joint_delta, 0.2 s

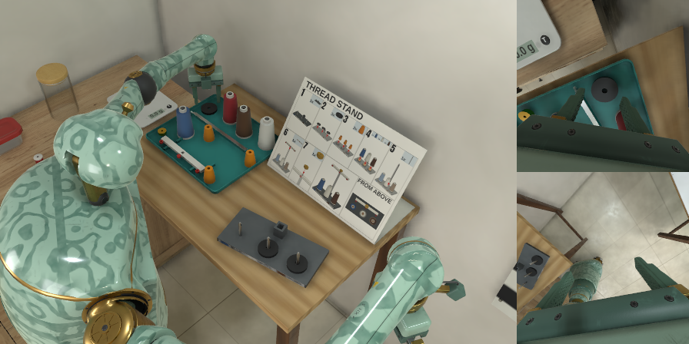R joints 119 50 -88 77 -136 143 153, 530 -355 326, 0 0 -100, 0 -100 0, 110. L joints 67 66 -51 35 107 -104 -101, 428 703 52, -1 0 -100, 99 -16 -1, 64. Torso joints 310. Base. Camera 168 -726 1236, 20 65 -73, 96 -29 0

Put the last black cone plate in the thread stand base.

R500499500499500500500500 L502482501467489516480500 B500500500
